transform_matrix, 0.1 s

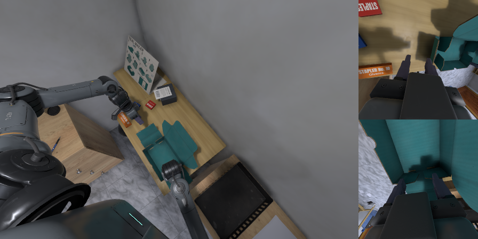R 207 81 85, -4 1 -100, 94 -35 -4, 72. L 339 416 129, 0 -37 -93, -37 -86 34, 40. Base. Head 35 68. Camera 207 33 940, 31 21 -93, 57 -82 0
right matrix: 0.346 0.937 -0.039 0.207 0.938 -0.346 0.014 0.081 0.000 -0.042 -0.999 0.085; gripper: 0.072
left matrix: 0.929 -0.370 0.004 0.339 -0.343 -0.864 -0.369 0.416 0.140 0.341 -0.930 0.129; gripper: 0.040
base: 0.000 0.000 0.000
head: 0.608 1.185

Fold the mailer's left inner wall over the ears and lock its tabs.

right matrix: 0.347 0.937 -0.050 0.208 0.938 -0.346 0.016 0.080 -0.002 -0.053 -0.999 0.079; gripper: 0.053
left matrix: 0.929 -0.370 0.003 0.338 -0.343 -0.864 -0.369 0.416 0.139 0.341 -0.930 0.129
head: 0.606 1.185
